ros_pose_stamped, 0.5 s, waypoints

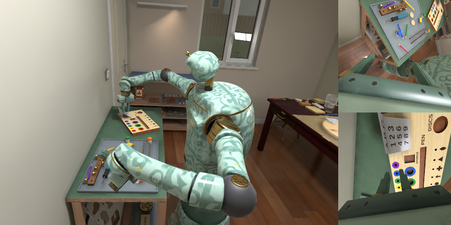R 512 -506 115, 2 -1 -100, -87 -48 -1, 25. L 425 296 220, 2 -60 -80, -68 -59 43, 105. Base. Camera 367 873 735, -11 -90 -41, -99 10 6
right_pose: {position: {x: 0.5120, y: -0.5065, z: 0.1151}, orientation: {x: 0.861, y: -0.508, z: 0.013, w: 0.000}}
right_gripper: {position: 0.0255}
left_pose: {position: {x: 0.4248, y: 0.2965, z: 0.2196}, orientation: {x: 0.883, y: -0.344, z: 0.125, w: 0.293}}
left_gripper: {position: 0.1052}
base: {forward: 0.0000, left: 0.0000, turn_left: 0.000}

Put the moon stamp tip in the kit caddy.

right_pose: {position: {x: 0.5440, y: -0.3085, z: 0.0961}, orientation: {x: 0.904, y: -0.423, z: 0.052, w: 0.015}}
left_pose: {position: {x: 0.4247, y: 0.2964, z: 0.2200}, orientation: {x: 0.883, y: -0.344, z: 0.125, w: 0.293}}
base: {forward: 0.0000, left: -0.0001, turn_left: 0.000}
